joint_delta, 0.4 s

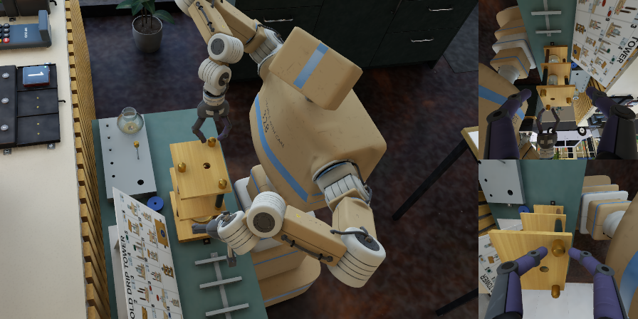R joints 130 18 -89 123 -67 32 32, 273 -69 319, 2 19 -98, -99 11 0, 33, tips 0 -25 146, 0 24 146. L joints 144 46 -118 98 -68 57 -33, 368 234 397, -5 -50 -86, 99 -10 0, 90, tips 0 54 146, 0 -53 147. Torso joints 462. Base. Camera 614 665 1436, -29 -47 -83, -93 35 13

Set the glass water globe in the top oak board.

R519564492496479539435535t500482500i500518500 L499499501500501499501501t500500500i500499500 B500500500
